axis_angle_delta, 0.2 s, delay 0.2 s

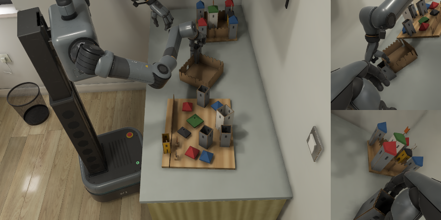R 638 85 100, -1 -1 -100, 79 62 -1, 58, tips 17 9 124, 27 84 125, 6 84 124, -13 41 64. L 488 231 192, 1 0 -100, -67 74 0, 45, tips 17 -16 123, 26 -78 124, 6 -78 124, -15 -78 121. Base. Camera 155 -1202 1232, 13 63 -77, 95 -29 -8

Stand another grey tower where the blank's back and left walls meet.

right position: -0.3 -1.8 4.2; rotation: 0.00 -0.02 -1.00 1.9; gripper: 5.6; thumb: 0.0 0.3 0.0; index: 0.0 -0.1 0.0; middle: 0.0 0.0 0.0; ring: 0.0 0.0 0.2
left position: 0.0 0.0 0.0; gripper: 4.6; thumb: 0.0 0.0 0.0; index: 0.0 0.0 0.0; middle: 0.0 0.0 0.0; ring: 0.0 -0.1 0.0
base: 0.0 0.0 0.0
